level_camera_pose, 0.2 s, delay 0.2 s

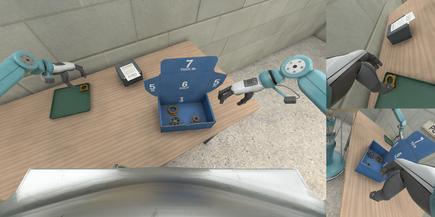R 294 471 305, -2 100 0, -98 -2 17, 60, tips 15 10 124, 21 84 126, 4 85 125. L -442 509 460, 2 100 2, -41 3 -91, 65, tips 15 -7 124, 21 -87 125, 4 -87 125. Base. Head 0 60. Camera 594, 0 87 50, 100 0 0
R574618326498600500402498517060t500500500i500500500m500500500 L390627365502600502459503409065t500500500i500500500m500500500 B500500500 E500500

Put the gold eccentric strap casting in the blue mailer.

Ri500500499 L387627366501600502460503408065 E499500
